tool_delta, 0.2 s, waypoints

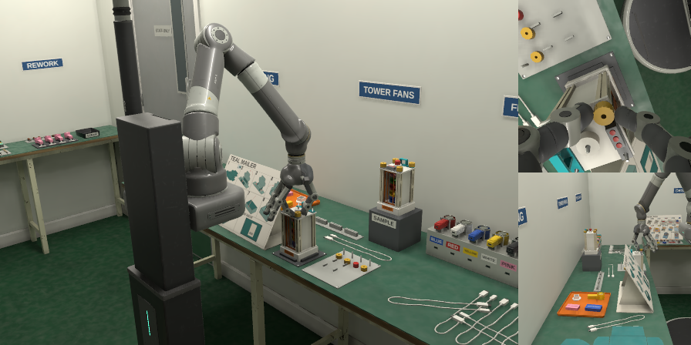R 106 684 1680, 0 100 0, -98 0 -22, 21, tips 0 -24 176, 30 104 172, 0 20 177, -30 104 173. Base. Camera 881, -1 31 95, 100 4 0

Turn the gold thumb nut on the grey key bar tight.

R500500499500500448501t500501500i500503498m500500500r500501499 B500500500
